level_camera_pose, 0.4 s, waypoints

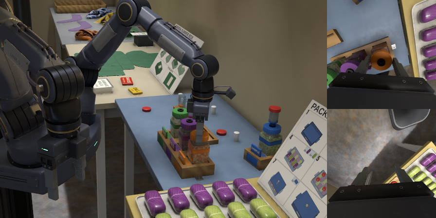R -185 505 785, 0 100 0, 47 0 88, 76. L 136 610 1259, 0 100 1, -14 1 -99, 63. Base. Camera 742, 1 39 92, 100 -3 0
R454626446500600500547500588076 L534653565500600501486501401063 B500500500

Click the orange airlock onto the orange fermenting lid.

L534651565500600500486500401074
